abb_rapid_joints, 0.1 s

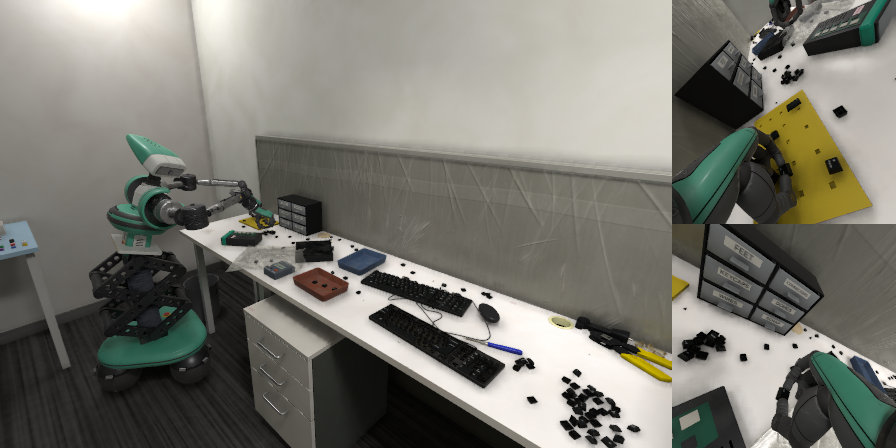R joints 142 83 -120 120 64 -68 57, 550 -345 86, 1 0 -100, 97 -25 1, 4, tips 18 33 106, 18 59 108, 7 45 64, -11 42 58, -22 42 52. L joints 109 29 -97 64 121 -57 -50, 670 70 22, 1 -1 -100, -26 97 -1, 4, tips 18 -33 106, 18 -59 108, 7 -44 66, -10 -40 59, -21 -40 53. Torso joints 107. Base. Camera -203 -1925 702, 57 75 -33, 79 -61 -1
T_ROB_R: MoveAbsJ [141.8,82.5,-120.1,120.4,64.3,-67.5,57.4], vmax, fine, tool0;
T_ROB_R: g_MoveTo 3.6;
T_ROB_R: Set_thumb [17.7,33.3,106.1];
T_ROB_R: Set_index [18.2,59.2,107.6];
T_ROB_R: Set_middle [6.7,44.5,64.0];
T_ROB_R: Set_ring [-10.5,42.0,57.6];
T_ROB_R: Set_little [-21.9,41.6,52.0];
T_ROB_L: MoveAbsJ [108.7,29.0,-96.8,63.8,120.9,-56.8,-50.4], vmax, fine, tool0;
T_ROB_L: g_MoveTo 3.5;
T_ROB_L: Set_thumb [17.6,-33.0,106.3];
T_ROB_L: Set_index [18.2,-59.1,107.7];
T_ROB_L: Set_middle [6.6,-43.9,65.6];
T_ROB_L: Set_ring [-9.8,-40.4,58.6];
T_ROB_L: Set_little [-21.3,-39.8,53.3];
Set_torso [106.9];
Set_base [0.0,0.0,0.0];

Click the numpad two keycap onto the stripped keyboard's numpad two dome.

T_ROB_R: MoveAbsJ [141.9,82.7,-120.1,120.5,64.3,-67.6,57.3], vmax, fine, tool0;
T_ROB_R: g_MoveTo 0.3;
T_ROB_R: Set_thumb [17.8,36.5,105.2];
T_ROB_R: Set_index [19.2,55.6,106.2];
T_ROB_R: Set_middle [6.7,44.5,63.9];
T_ROB_R: Set_ring [-10.7,42.2,57.4];
T_ROB_R: Set_little [-21.6,41.6,51.9];
T_ROB_L: MoveAbsJ [114.7,31.6,-102.0,73.9,117.5,-50.7,-34.9], vmax, fine, tool0;
T_ROB_L: g_MoveTo 0.0;
T_ROB_L: Set_thumb [17.8,-36.1,104.9];
T_ROB_L: Set_index [18.9,-55.9,106.1];
T_ROB_L: Set_middle [6.6,-43.8,65.5];
T_ROB_L: Set_ring [-9.9,-40.5,58.4];
T_ROB_L: Set_little [-21.3,-40.6,52.7];
